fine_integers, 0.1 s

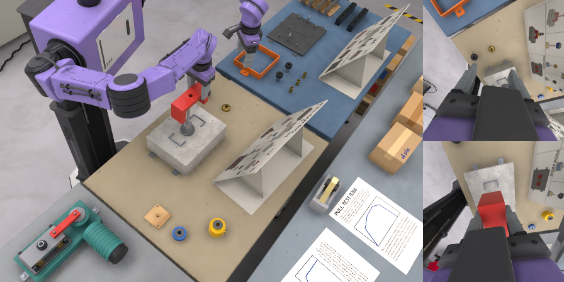R 396 50 257, -1 -1 -100, 96 -27 0, 50. L 484 260 282, 0 0 -100, 64 -77 0, 70. Base. Camera 716 -770 1237, -16 54 -82, 91 40 8
39615,5026,25699,24977,19011,-155,4968,48437,26011,28239,-29513,-10748,2,7029,0,0,0

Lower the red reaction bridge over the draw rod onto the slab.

39003,5121,25331,24939,19001,-263,3963,48421,25998,28251,-29515,-10749,-6,7029,-1,1,3
